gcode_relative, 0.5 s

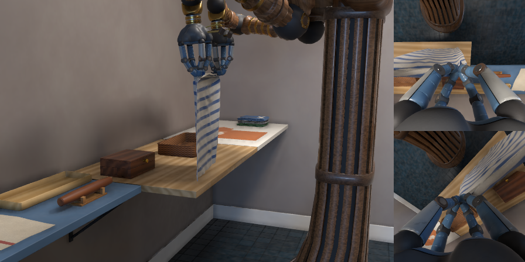R 429 -44 436, -10 1 -100, 100 -1 -10, 4, tips 0 -8 180, 13 0 182, 0 15 182, -12 1 181. L 429 236 437, -10 -1 -99, -70 71 7, 0, tips 0 9 178, 12 -3 180, 2 -11 178, -9 0 178. Base. Camera -209 1913 494, 35 -92 -16, -93 -36 1

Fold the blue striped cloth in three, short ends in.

T1 G91 G1 X-0.2 Y-6.7 Z-0.1 A0.0 B0.0 C0.0 S0.0
T1 M100 (thumb) 0.0 -1.1 0.2
T1 M100 (index) 1.2 -0.7 0.9
T1 M100 (middle) -0.1 1.8 1.7
T1 M100 (ring) -1.3 0.2 1.1
T2 G91 G1 X0.0 Y0.0 Z0.0 A0.0 B0.0 C0.0 S0.0
